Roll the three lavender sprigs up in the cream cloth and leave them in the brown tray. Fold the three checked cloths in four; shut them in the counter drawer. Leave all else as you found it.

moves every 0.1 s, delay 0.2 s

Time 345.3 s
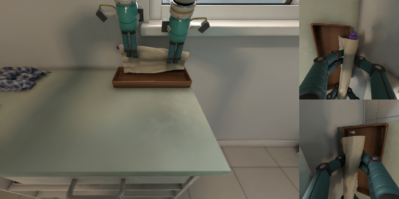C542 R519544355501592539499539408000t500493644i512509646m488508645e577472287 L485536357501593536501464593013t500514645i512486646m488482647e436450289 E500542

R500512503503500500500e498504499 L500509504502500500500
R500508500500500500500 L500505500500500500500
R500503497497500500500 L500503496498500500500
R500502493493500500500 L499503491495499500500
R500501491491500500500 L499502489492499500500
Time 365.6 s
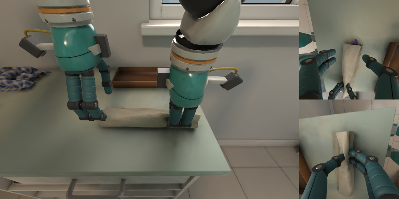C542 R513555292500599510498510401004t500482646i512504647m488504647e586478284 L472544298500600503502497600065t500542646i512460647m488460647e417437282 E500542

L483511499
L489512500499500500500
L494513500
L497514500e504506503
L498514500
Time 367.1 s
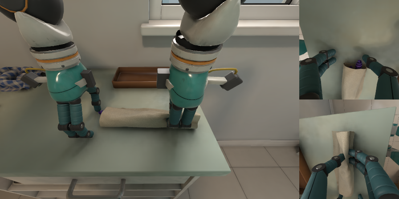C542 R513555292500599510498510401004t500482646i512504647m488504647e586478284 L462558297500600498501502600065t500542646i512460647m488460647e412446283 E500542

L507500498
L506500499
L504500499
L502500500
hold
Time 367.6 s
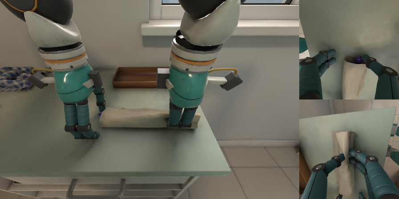C542 R513555292500599510498510401004t500482646i512504647m488504647e586478284 L466558297500600498502502600065t500542646i512460647m488460647e415447284 E500542

hold
hold
L500496500
R500499501499500500500t500506498i500497498m500498499 L500491500499500500500t500499500i500501500m500501500
R500499501498500500500t500501499i500506499m500507500 L501486501
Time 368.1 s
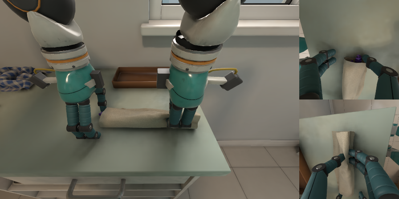C542 R513555292500599510498510401004t500483646i512504647m488504647e586478284 L466558297500600498502502600065t500542646i512460647m488460647e415447285 E500542

R501499501497500500500t500503500i500508500m500509500 L501485501499500500500
R501498501497500500500t500494500i500517500m500518500 L501487501t500496500i500503500m500503500
R501497502497500500500t500499500i500509500m500508500 L502489502t500497500
R501497502497500500500t500491500i500513500m500512500 L506492502t500497500
R501496503497500500500t500498500i500503500m500503500 L510495503t500498500i500502500m500502500
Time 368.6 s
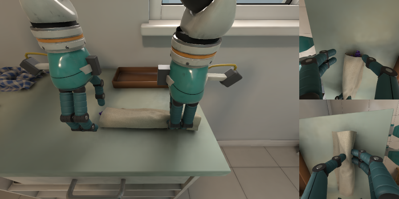C542 R514554293500600506498506400016t500482646i512515647m488515647e586477284 L467551297500600497502503600062t500540646i512461647m488461647e414443283 E500542

R501494504497500500500t500491500i500509500m500510500 L515496505t500497500i500502500m500502500
R501493505497500500500t500497500i500503500m500504500 L519496506i500503500m500503500
R502493505497500500500t500492500i500508500m500508500 L522497505t500497500
R502493505497500500500t500497500i500503500m500503500 L522498505i500503500m500503500e521501506
R502494505497500500500t500493500i500507500m500507500 L520499505t500497500
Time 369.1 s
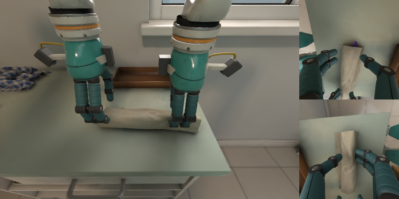C542 R514551294500600500498500400033t500474646i512525647m488525647e587476284 L475548299500600497502503600055t500536646i512464647m488464647e418442284 E500542

R501495504 L516499504t500494498i500505499m500505499
R501497502499500500500 L508499502t500499500i500501500m500501500
R500499500 Lt500501500
hold
hold
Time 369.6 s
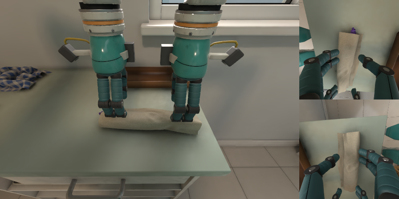C542 R515548296500600496498496400047t500467646i512532647m488532647e587474284 L482547301500600497502503600047t500532645i512468646m488468646e426443286 E500542

R500504500t500501500i500499500m500499500 L501504500499500500500t500499500i500501500m500501500
R500508500499500500500t500504499i500496499m500496499 L502508500498500500500t500499500m500501500
R500512501498500500500t500504500i500496500m500496500 L502512500498500500500t500496500i500503500m500503500
R500513501498500500500i500497500m500498500 L502513500498500500500t500497500i500503500m500503500
R500512501498500500500t500505499i500496499m500496499 L501513500t500497500
R500511500t500501500i500499500m500499500 L501511500499500500500t500499500i500501500m500501500
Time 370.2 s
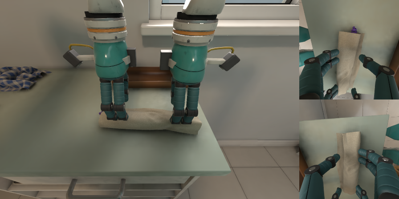C542 R515552296500600495498495400043t500469645i512529646m488530646e586476284 L483550301500600495502505600048t500533646i512468647m488468647e427446287 E500542

R501509500t500504499i500497499m500496499 L501509500i500501500m500501500
R500508500t500501501i500499501m500498501 L500508500
R500507500t500502500i500498500m500499500 L500506501
R500506500t500500501 L500505500
R500504500 L500504500
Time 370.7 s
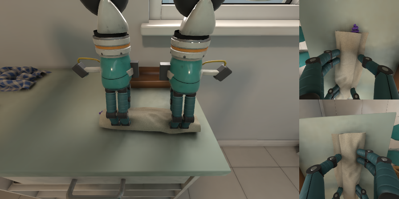C542 R515557296500600493498493400036t500474645i512526646m488526646e586479284 L484556301500600493502507600043t500530646i512470647m488470647e428450288 E500542

R500503500 L500503500
L500502500
hold
hold
hold
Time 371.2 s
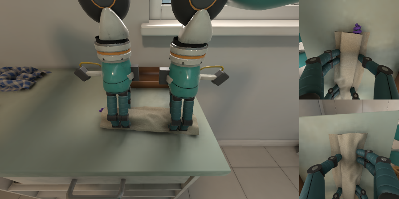C542 R515559296500600493498493400035t500473646i512526646m488526646e585481283 L484558301500600493501507600043t500530645i512471647m488470647e429452289 E500542

R500500500504500500500t500502499 L500500500504500500500t500498500i500502500m500502500
R500499499507500500500t500506499i500497500m500497500 L500500499507500500500t500494499i500504499m500504499
R500499499506500500500t500506498i500496499 L500499499506500500500i500505499m500505499
Lt500494499m500505499
R500500501501500500500t500505499i500495499m500497500 L500500500501500500500i500504499
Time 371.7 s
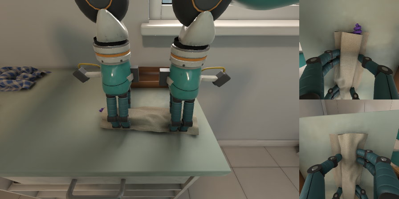C542 R515559296500600498498498400034t500475645i512526646m488526646e586480283 L484558301500600498502502600040t500529645i512472647m488471647e429450288 E500542

hold
R500500500
Rt500504499i500496499m500498499 L500500500501500500500t500495499
Ri500496499m500498499
Lm500505500
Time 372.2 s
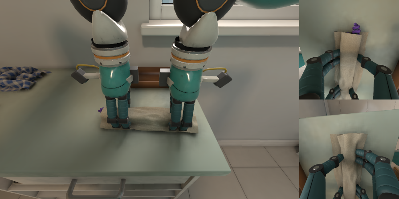C542 R515559296500600501498501400027t500479645i512524646m488522646e586480283 L484558301500600501502499600037t500527645i512474646m488472646e430449288 E500542

Li500504500
Lm500505499
hold
Ri500496500 Lt500495499m500505499
Li500504499
